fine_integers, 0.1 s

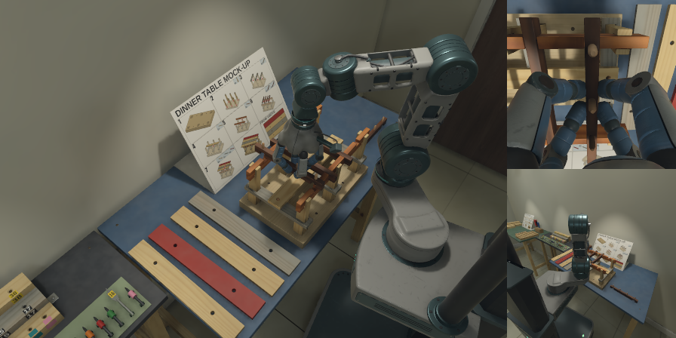R 398 5 1046, 1 4 -100, 83 55 3, 19, tips 0 -18 157, 19 0 157, 0 19 157, -19 0 157. Base. Camera 162 686 1881, 30 -57 -76, -88 -47 0
39781,471,104627,-14831,-27572,-549,1886,0,-1837,15650,1940,0,15706,0,1949,15688,-1855,0,15702,0,0,0

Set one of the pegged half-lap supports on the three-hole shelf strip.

39767,476,104081,-14841,-27566,-544,387,0,-428,14913,-447,-100,14320,0,-256,14426,447,-100,14402,2,2,3
